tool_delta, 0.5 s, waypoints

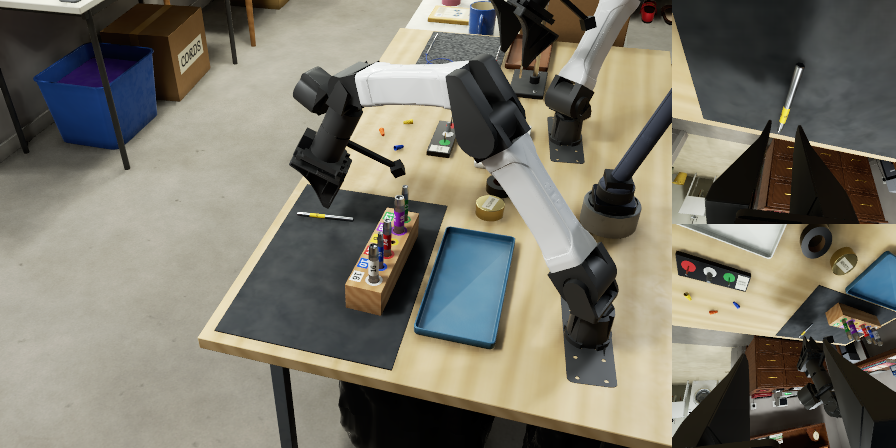R 322 547 1244, -54 82 -19, 32 -1 -95, 75. L -39 744 1066, -40 91 9, -22 -1 -97, 25. Camera 790, -2 60 80, 100 4 0

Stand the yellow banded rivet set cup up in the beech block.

R500500500500500500500 L508502532500501499500
